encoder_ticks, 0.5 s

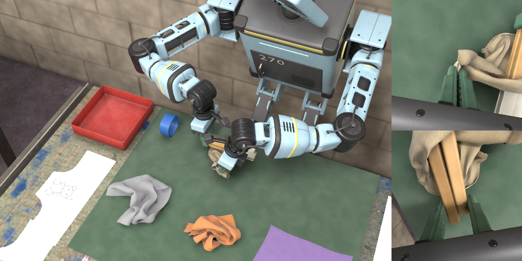R joints 105 39 -77 113 85 -94 -17, 460 -142 903, -1 8 -100, 100 -3 -1, 31. L joints 106 9 -74 74 83 -85 -28, 561 -43 917, -1 -30 -95, -100 0 1, 3. Torso joints 394. Base. Camera 1405 322 2158, -58 -31 -75, -44 90 -3
3243,2494,1172,3329,3010,982,1859,31,3258,2147,1212,2887,2998,1078,1732,3,394,0,0,2048

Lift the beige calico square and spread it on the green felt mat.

3243,2495,1173,3330,3013,983,1852,0,3258,2149,1211,2889,2996,1079,1734,0,394,0,0,2048
